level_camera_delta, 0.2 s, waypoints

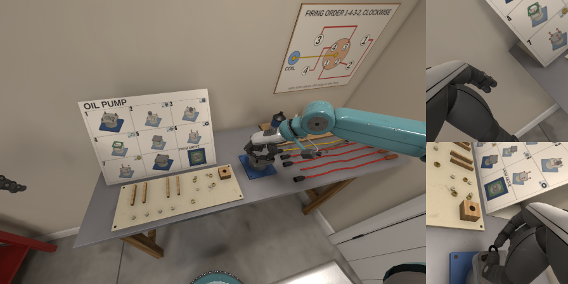R 157 399 327, -1 100 0, -90 -1 43, 3, tips 18 33 107, 18 58 108, 7 45 63. L -473 330 116, 0 100 0, 25 0 -97, 96, tips 15 12 123, 21 -106 124, 4 -106 125. Base. Head -14 44. Camera 481, 0 70 71, 100 0 0

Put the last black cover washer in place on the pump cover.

R504504502500500499497t500503498i501495498m500500500 L500500500 B500500500
